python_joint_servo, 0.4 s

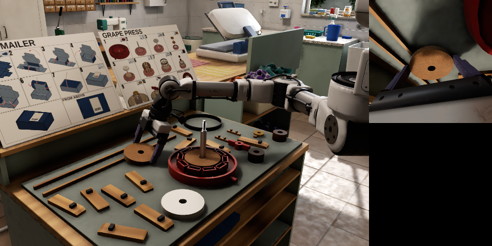R joints 48 85 -88 95 -94 71 -31, 829 55 920, 24 27 -93, -95 25 -17, 108. Torso joints 668. Base. Camera 94 712 1412, 61 -70 -37, -75 -66 2
arm.servo_j([0.843, 1.478, -1.537, 1.662, -1.643, 1.244, -0.533])
arm.gripper.move(0.108)
torso.move(0.668)
base.move(0.000, 0.000, 0.000)

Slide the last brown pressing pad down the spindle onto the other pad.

arm.servo_j([0.858, 1.495, -1.520, 1.686, -1.622, 1.262, -0.524])
arm.gripper.move(0.097)
